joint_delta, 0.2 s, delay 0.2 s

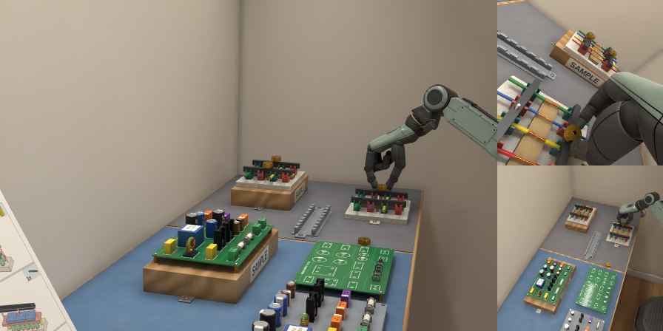R joints 35 12 103 20 -81 -28, 579 -245 916, 4 0 -100, 100 -7 4, 6, tips 13 39 147, 22 74 149, 8 54 76, -14 52 67. Torso joints 707. Base. Camera 397 1484 1320, 30 -93 -21, -95 -31 2

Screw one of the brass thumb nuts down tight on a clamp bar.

R512514483546474424494t515523493i503480492m500499501r500499500
